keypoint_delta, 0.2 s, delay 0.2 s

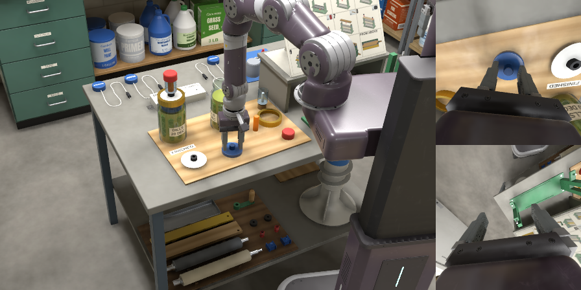R 692 737 1489, 0 100 0, -99 0 -15, 94. L 68 1082 1343, 0 100 0, -99 0 -14, 42. Base. Camera 1879, 1 63 78, 100 -2 0

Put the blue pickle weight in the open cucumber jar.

R500500500500500499500500499 L500502500530499505471499496 B500500500
